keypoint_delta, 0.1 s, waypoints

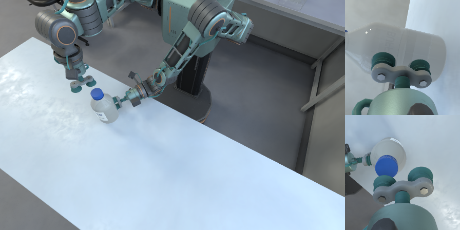R -264 472 363, -2 99 -11, -80 -8 -60, 40. L -206 627 395, -86 8 -51, 7 100 4, 0. Camera 1589, 4 87 49, 100 -5 0

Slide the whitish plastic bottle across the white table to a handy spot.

R499500501500500499500500499 L500500501500500498500500498
